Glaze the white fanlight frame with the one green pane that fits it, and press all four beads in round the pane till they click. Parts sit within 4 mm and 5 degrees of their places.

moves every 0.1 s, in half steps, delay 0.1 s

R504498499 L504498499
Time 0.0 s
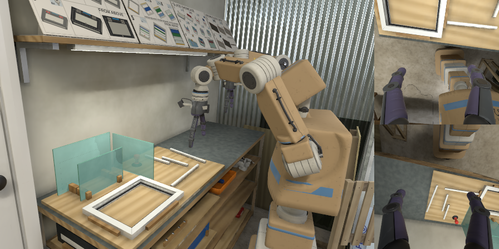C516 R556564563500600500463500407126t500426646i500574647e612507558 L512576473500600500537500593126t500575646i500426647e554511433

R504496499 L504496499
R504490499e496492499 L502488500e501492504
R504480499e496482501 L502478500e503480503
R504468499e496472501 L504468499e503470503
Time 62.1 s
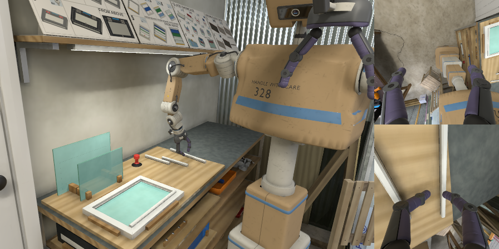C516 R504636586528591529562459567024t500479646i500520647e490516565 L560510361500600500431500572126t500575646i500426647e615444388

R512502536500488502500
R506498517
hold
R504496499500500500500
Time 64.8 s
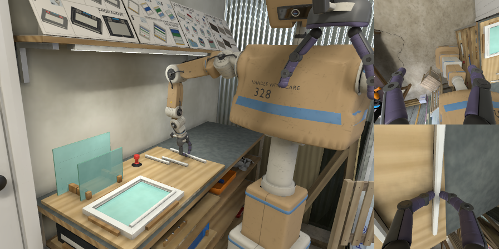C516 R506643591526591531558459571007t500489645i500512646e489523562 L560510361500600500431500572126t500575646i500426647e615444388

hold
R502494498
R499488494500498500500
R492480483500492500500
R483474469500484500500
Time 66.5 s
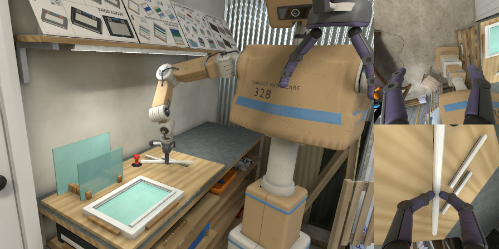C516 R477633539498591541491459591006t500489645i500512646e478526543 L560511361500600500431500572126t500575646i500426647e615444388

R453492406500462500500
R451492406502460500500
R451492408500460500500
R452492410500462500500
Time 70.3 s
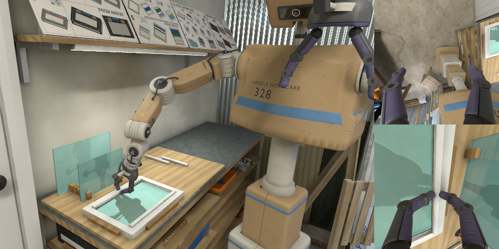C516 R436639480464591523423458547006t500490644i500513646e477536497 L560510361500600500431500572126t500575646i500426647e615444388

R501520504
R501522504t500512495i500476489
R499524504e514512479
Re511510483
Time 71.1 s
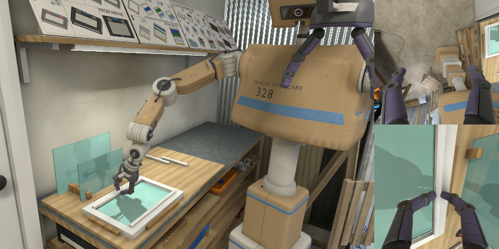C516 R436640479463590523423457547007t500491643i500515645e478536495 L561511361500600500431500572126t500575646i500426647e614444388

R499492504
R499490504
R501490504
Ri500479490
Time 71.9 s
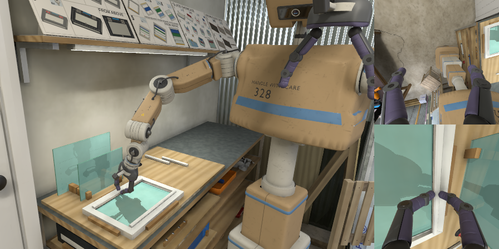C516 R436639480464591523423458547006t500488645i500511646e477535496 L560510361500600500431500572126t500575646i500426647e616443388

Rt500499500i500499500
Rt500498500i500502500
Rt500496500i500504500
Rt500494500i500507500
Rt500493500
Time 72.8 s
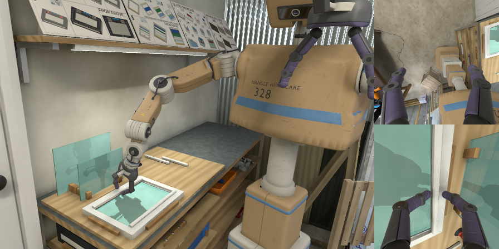C516 R436639480464591523423458547022t500480646i500519646e477534497 L560510361500600500431500572126t500575646i500426647e616443388

R502476500t500498501
R502474500t500500501
R504478499t500501500
hold
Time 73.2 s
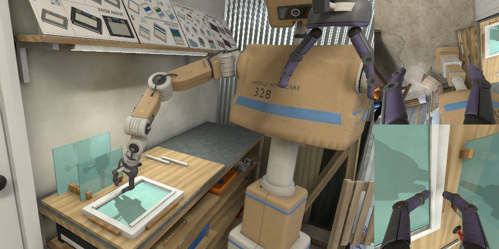C516 R436635480464591523423458547024t500479647i500520646e475531498 L560510361500600500431500572126t500575646i500426647e616443388

hold
hold
R508494509500504500500
R512490518500510500500
R520486535500518500500
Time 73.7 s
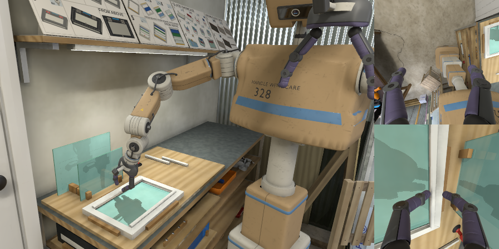C516 R436634481465591524424458549024t500479646i500520646e475531500 L560510361500600500431500572126t500575646i500426647e616443388

R527484549500524500500
R535484568500532500500
R540486579500538500500
R539490588500540500500
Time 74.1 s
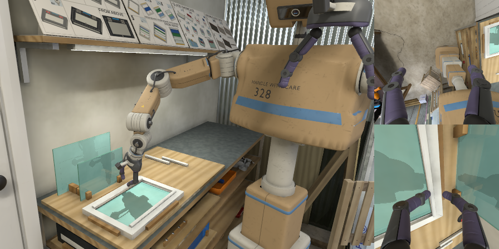C516 R442632492469591529434458562024t500479646i500520646e473529509 L560510361500600500431500572126t500575646i500426647e616443388

R538494590500542500500
R536498592500542498500
R534502593500540498500
R532502591500540500500
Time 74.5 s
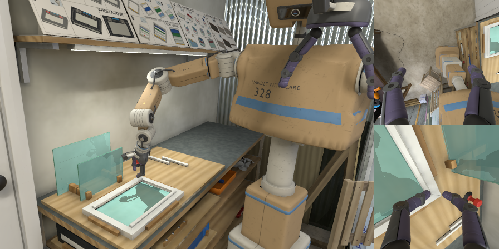C516 R449631511480591536455458579024t500479646i500520646e473528522 L560510361500600500431500572126t500575646i500426647e616443388

R531504594500540500500
R528504592500540500500
R525504589500540498500
R521504589500540498500
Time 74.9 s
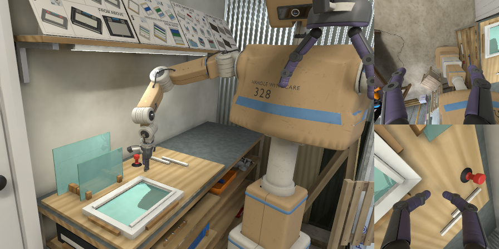C516 R455633530490591540479458588024t500479646i500520646e475527534 L560510361500600500431500572126t500575646i500426647e616443388

R519504588500540500500
R519504586500540500500
R518504584500540500500
R515504579500540500500
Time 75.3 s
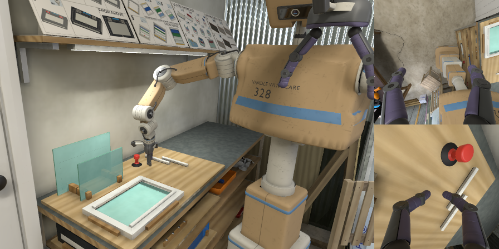C516 R459635548503591541505459591024t500479646i500520646e478526543 L560510361500600500431500572126t500575646i500426647e615444388

R514502575500540500500
R513502571498540502500
R512502567498538502500
R511500559500536500500
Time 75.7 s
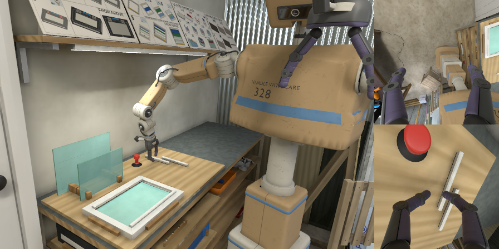C516 R462636563514591538530459586024t500479646i500520646e480527548 L560510361500600500431500572126t500575646i500426647e615444388

R508500547500530500500
R507500533500522500500
R507498521500514500500
hold
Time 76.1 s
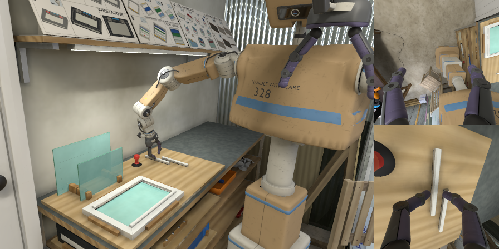C516 R463637572521591535546459579024t500479646i500520646e481529548 L560510361500600500431500572126t500575646i500426647e615444388

hold
R502496502
hold
hold
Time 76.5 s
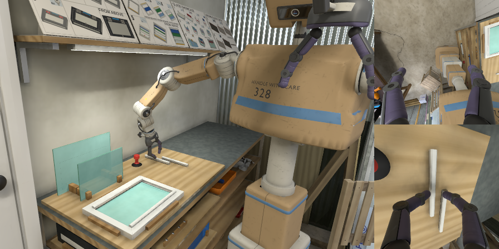C516 R463637572522591535547459578024t500479646i500520646e481529548 L560510361500600500431500572126t500575646i500426647e615444388

R504504499
R504512499500502502500
R504518499
R506522499
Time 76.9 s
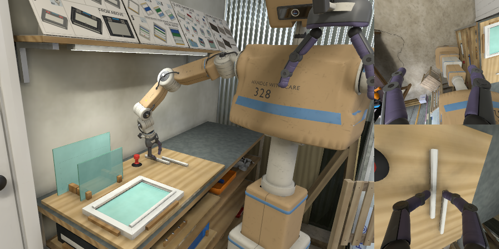C516 R463639572521591535548459578024t500479646i500520646e481531546 L560510361500600500431500572126t500575646i500426647e615444388

R504518499
R504510499
R502504502
Rt500498501
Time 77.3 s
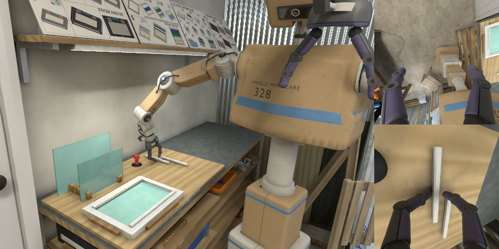C516 R463642572521591534548460578021t500482645i500520646e481534545 L560511361500600500431500572126t500575646i500426647e615444388

Rt500497501
Rt500496502
Rt500501501i500495500
Rt500502501
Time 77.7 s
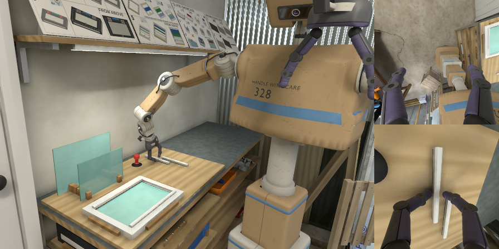C516 R463642572521592534548460578019t500483645i500519646e481534544 L560510361500600500431500572126t500575646i500426647e615444388

Rt500503501i500495500
Rt500503501i500495500
Rt500503501i500495500
Rt500499500i500499499
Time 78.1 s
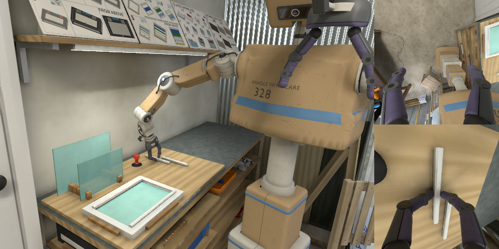C516 R463643572521591535548460578010t500488646i500514647e481534544 L560510361500600500431500572126t500575646i500426647e615444388

Rt500504498i500490496
Rt500510495i500482491
Rt500514493i500477489
R504498499i500479490
Rt500514494i500479490
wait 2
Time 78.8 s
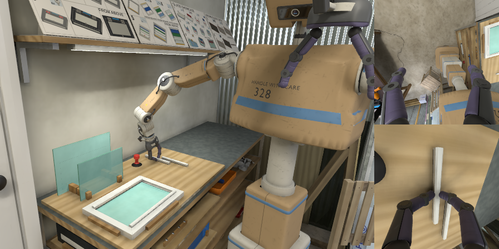C516 R463643572521591535548459577006t500489645i500512646e481534544 L560510361500600500431500572126t500575646i500426647e615444388

R505492497t500513494
R505488493
R506480478
R508474459
R510472434
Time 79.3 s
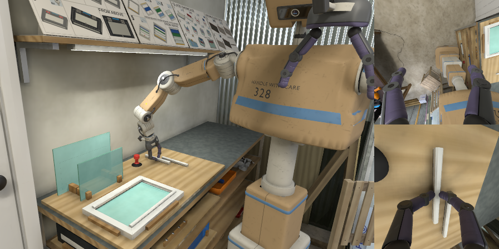C516 R463641569521591535548459578006t500489645i500512646e481531546 L560510361500600500431500572126t500575646i500426647e615444388

R512476414
R511480401
R511484391
R511486389
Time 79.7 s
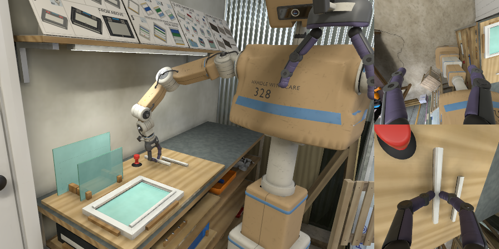C516 R465637551521591535548460578006t500489645i500512646e478529542 L560510361500600500431500572126t500575646i500426647e615444388

R509488392
R509486392e483512430
R509486390e483508422
R506484388e485506413
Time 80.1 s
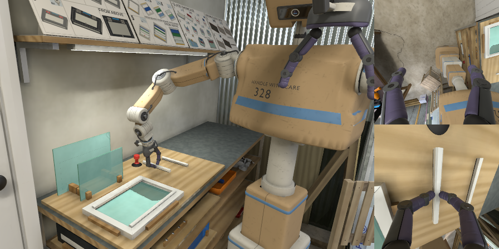C516 R466635529521591535548460578006t500489645i500512646e475531529 L560510361500600500431500572126t500575646i500426647e615443388

R507486392e490504408
R509488390e494498399
R510490395e497494392
R508492406e505496401
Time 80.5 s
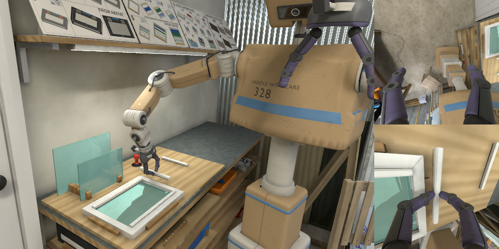C516 R467633506521591535548459577006t500489645i500512646e473530510 L560510361500600500431500572126t500575646i500426647e616443388

R508496423e512500415
R509498445
R507498466
R507498484
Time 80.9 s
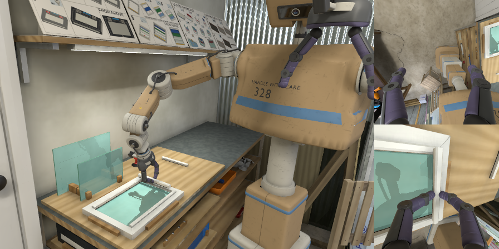C516 R468632491521591535548459577006t500489645i500512646e475531497 L560510361500600500431500572126t500575646i500426647e616443388

hold
hold
hold
R505500505500498500500
R508504510
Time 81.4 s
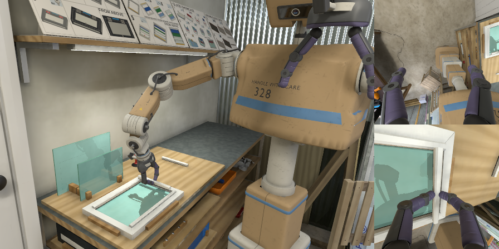C516 R468633490521591535548459578006t500489645i500512646e476531497 L560510361500600500431500572126t500575646i500426647e616443388

R511510514498498502500
R512512516
R509512512498500500500
R506512509
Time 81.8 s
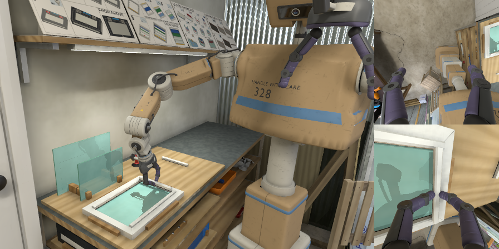C516 R470635493520592534548460578006t500489645i500512646e475532500 L560510361500600500431500572126t500575646i500426647e616443388

R505512503
R505512503
R507508505
R508504509
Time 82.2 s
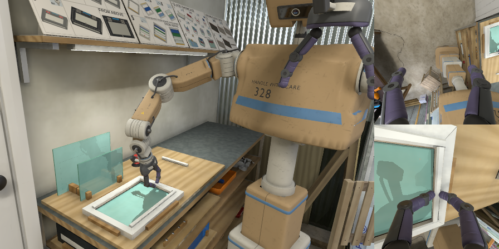C516 R470639493521592534548460578006t500489645i500512646e476534499 L560510361500600500431500572126t500575646i500426647e616443388

R508500507
R505498505
hold
hold
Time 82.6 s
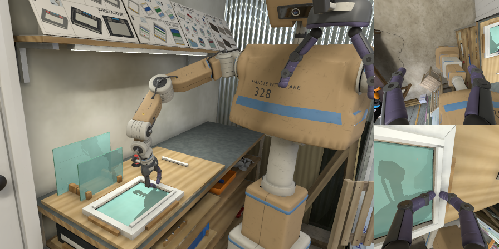C516 R471639494520592534548460578006t500489644i500512646e476534500 L560510361500600500431500572126t500575646i500426647e616443388

hold
hold
R505502503
R505508503
R505514503
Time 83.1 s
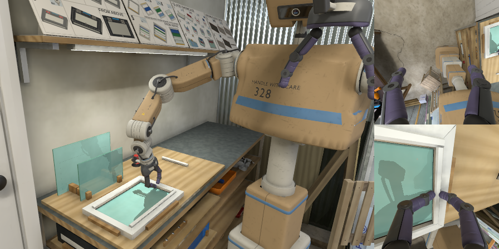C516 R471639494520592534548460578006t500490644i500513646e476534500 L560510361500600500431500572126t500575646i500426647e616443388

R505520503
R505522503
R505522505
hold
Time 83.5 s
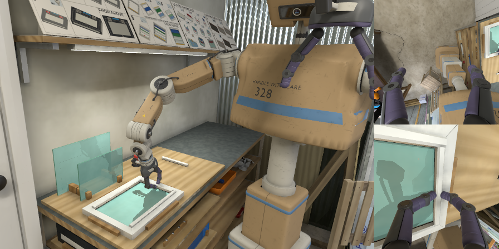C516 R470640494521592535548460578006t500492643i500515645e477536498 L561511361500600500431500572126t500575646i500426647e615443388

hold
R506516507
R506510507
R506500507
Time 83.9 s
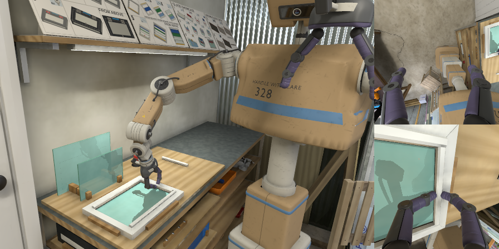C516 R470640494521591535548460578006t500492643i500515645e477536498 L560511361500600500431500572126t500575646i500426647e615443388

R506492507
R505490505
R505490503
Rt500513494i500479491
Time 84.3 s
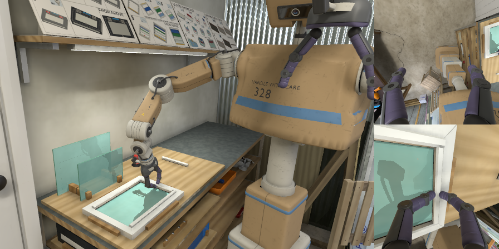C516 R471639494520592534548460578006t500489645i500512645e476534500 L560510361500600500431500572126t500575646i500426647e616443388

R502492502
Rt500515493i500481491
hold
Rt500514493i500483492
Rt500506497i500492497
Rt500499500i500501500
Rt500497500i500503500
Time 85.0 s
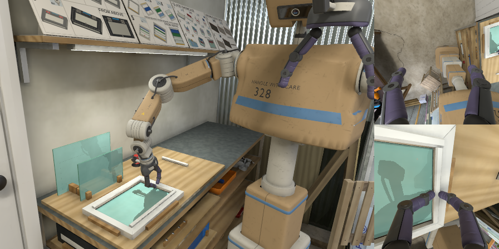C516 R470639494521592534548460578006t500488645i500511646e476534500 L560510361500600500431500572126t500575646i500426647e616443388

R504496501t500496500i500504500
Rt500494500i500507500
hold
Rt500496501
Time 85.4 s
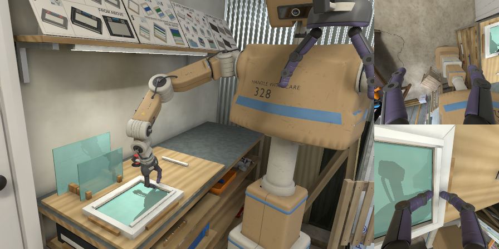C516 R471639495521592534548460578018t500482645i500517646e476534501 L560510361500600500431500572126t500575646i500426647e616443388

hold
R504490499
R504482499
R502476502
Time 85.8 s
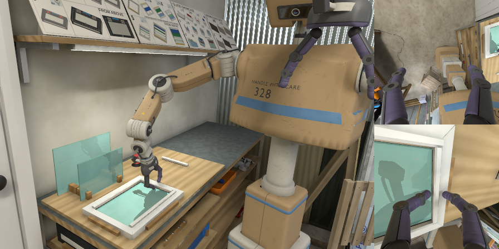C516 R471638494521592534548460578023t500480646i500520646e475533501 L560510361500600500431500572126t500575646i500426647e616443388

R503474503
R502480502
hold
hold
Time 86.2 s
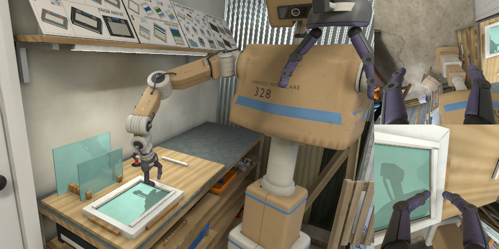C516 R470634495520592534548461579023t500480646i500520646e474531503 L560510361500600500431500572126t500575646i500426647e616443388

hold
R506492511498500502500
R509486523493500506500
R514480544487500507500
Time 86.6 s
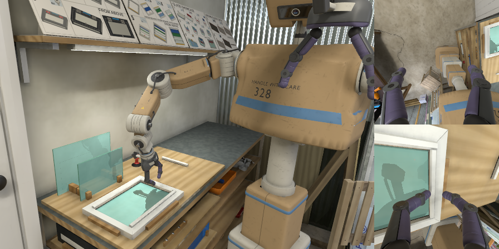C516 R471633497519593532548463579023t500480646i500520646e473529508 L560511361500600500431500572126t500575646i500426647e616443388

R518478564482500510500
R525480587476500513500
R532486600473500516500
R535494607471500517500
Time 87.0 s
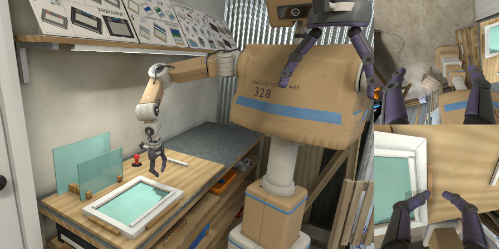C516 R475630512510598518551480584023t500480646i500520646e474522536 L560510361500600500431500572126t500575646i500426647e616443388

R535502607471500517500
R536506609471502517500
R534506609469502517500
R533506614469500517500
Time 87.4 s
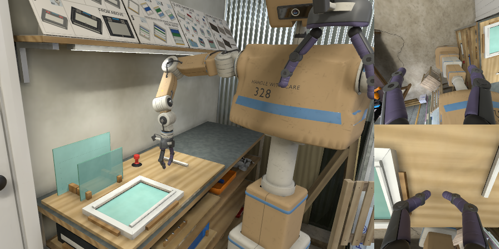C516 R482632533498600498553503585023t500480646i500520646e489514564 L560510361500600500431500572126t500575646i500426647e615443387

R531506614467500519500
R527508615467500519500e519484522
R523510614470500521500e492522491
R520512602475498518500e481562478
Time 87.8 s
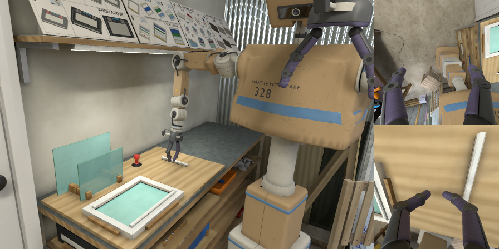C516 R486634556486596478552527581023t500480646i500520646e495510570 L560510361500600500431500572126t500575646i500426647e615444387

R520514582479498515500e491586477
R518512555484498510500
R520510535489498506500
R511506512
